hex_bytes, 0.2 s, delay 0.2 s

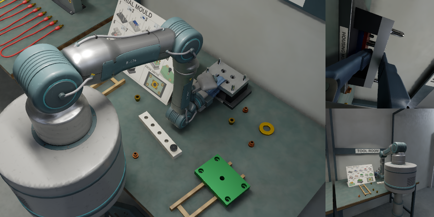R 231 1079 993, 71 -2 71, -1 -100 -1, 19. Base. Camera 1156, 0 79 62, 100 0 0

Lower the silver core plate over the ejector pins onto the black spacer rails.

8018057FB8008008009DF800800800
